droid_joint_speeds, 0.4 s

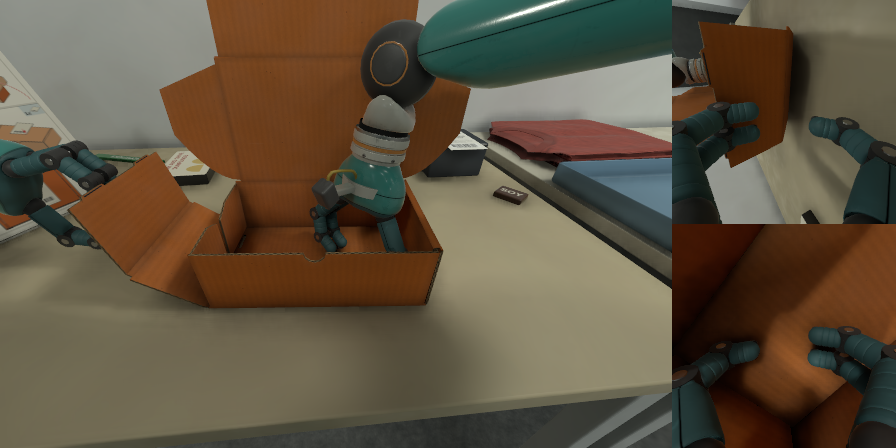R joints 82 33 -82 80 87 -68 16, 472 -20 5, -7 17 -98, 69 72 7, 42, tips 0 -31 129, 12 29 130, -12 29 130. L joints 38 58 -28 70 128 -80 -95, 473 273 78, 1 -89 -46, 0 46 -89, 43, tips 0 31 130, 12 -29 131, -12 -29 131. Torso joints 471. Base. Head 0 35. Camera 195 0 259, 82 0 -57, 0 -100 0

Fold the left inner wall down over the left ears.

[0.00, 0.00, 0.00, 0.00, 0.00, 0.00, 0.00, 0.65, 0.000, 0.000, 0.000, 0.000, 0.000, 0.000, 0.000, 0.000, 0.000, -0.01, -0.02, 0.01, -0.02, 0.01, 0.01, -0.03, 0.66, 0.000, 0.000, 0.000, 0.000, 0.000, 0.000, 0.000, 0.000, 0.000, 0.000, 0.000, 0.000, 0.000, 0.00, 0.00]
